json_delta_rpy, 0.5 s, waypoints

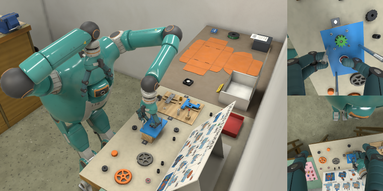R 276 -127 1147, 0 0 -100, 0 100 0, 126, tips 0 -75 146, 12 74 147, -12 74 147. L 445 11 908, 1 0 -100, 99 -16 1, 27, tips 0 22 127, 12 -22 131, -12 -22 130. Base. Camera 937 -683 1783, -46 62 -64, 80 61 1

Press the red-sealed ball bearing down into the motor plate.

{"right": {"position": {"x": 0.4, "y": -0.1, "z": -0.3}}, "left": {"position": {"x": -1.9, "y": 1.2, "z": -16.1}, "rotation": {"roll": 0.2, "pitch": 0.5, "yaw": 0.0}, "grip": 0.24, "thumb": {"thumb_x": 0.0, "thumb_y": 2.9, "thumb_z": 5.9}, "index": {"index_x": 0.0, "index_y": 0.2, "index_z": 0.9}, "middle": {"middle_x": 0.0, "middle_y": -0.1, "middle_z": -0.1}}, "base": {"forward": -0.2, "left": 0.1, "turn_left": 0.0}}
